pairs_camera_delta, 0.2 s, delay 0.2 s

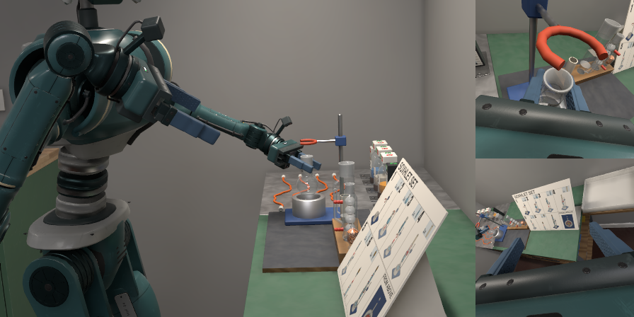R -55 -59 949, 79 40 46, 28 44 -86, 110. L 212 24 1857, 77 43 -48, -59 19 -78, 34. Base. Camera 580, -6 -98 -20

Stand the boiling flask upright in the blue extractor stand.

R: position x=+0 y=+0 z=+0 | L: position x=+2 y=+37 z=+5 rotation rx=-0.1 ry=+0.0 rz=+0.0 grip=-34 | base forward=+0 left=+0 turn_left=+0.0
